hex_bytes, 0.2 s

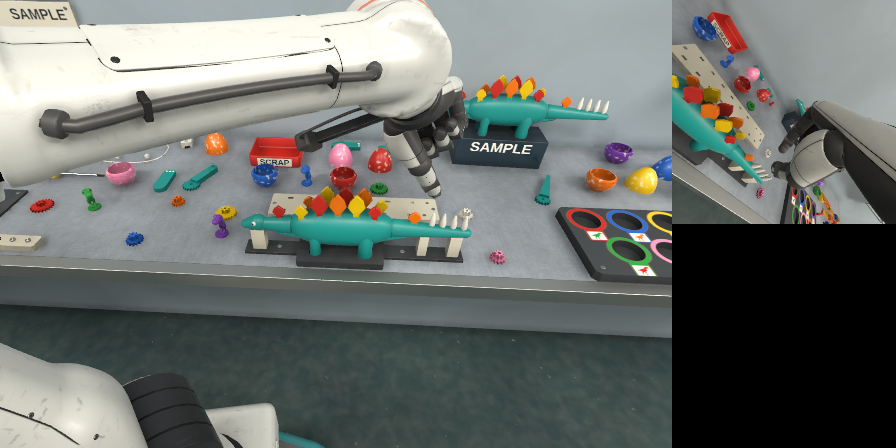R 145 329 497, 45 89 8, 1 -9 100, 7, tips 21 46 177, 22 87 178, 9 62 105, -14 57 93, -30 55 84. Base. Camera 491, 0 65 76, 100 -1 0

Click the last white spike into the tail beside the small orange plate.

8918846DF7128C35F5E408007E68007FF816800800800800800800800800800800800800800
